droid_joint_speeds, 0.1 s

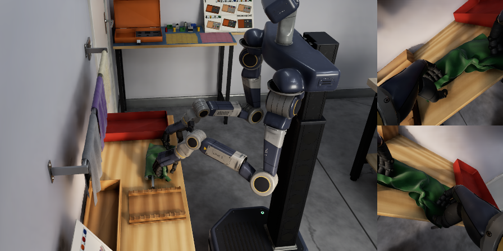R joints 26 -2 -47 107 -19 -68 39, 451 -104 16, 9 12 -99, 96 -27 5, 31, tips 15 22 124, 21 66 126, 4 69 125, -13 69 122, -27 72 109. L joints 47 23 -78 98 11 -62 30, 490 64 19, 4 -15 -99, -98 17 -6, 34, tips 15 -22 124, 22 -71 125, 4 -70 125, -12 -72 122, -28 -74 109. Torso joints 594. Base. Camera 557 1322 1057, -11 -83 -54, -99 12 1

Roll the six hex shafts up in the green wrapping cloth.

[0.00, 0.03, 0.00, -0.03, 0.02, 0.02, 0.01, 0.78, 0.003, 0.024, 0.001, 0.000, -0.036, 0.000, 0.001, -0.033, -0.001, 0.000, -0.026, 0.000, 0.000, -0.030, 0.000, -0.01, 0.14, 0.14, 0.13, 0.27, -0.17, -0.06, 0.66, 0.000, 0.000, 0.000, -0.010, -0.010, 0.003, 0.000, 0.000, 0.000, 0.000, 0.000, 0.000, 0.000, 0.000, 0.000, 0.001, 0.000, 0.000, 0.00]
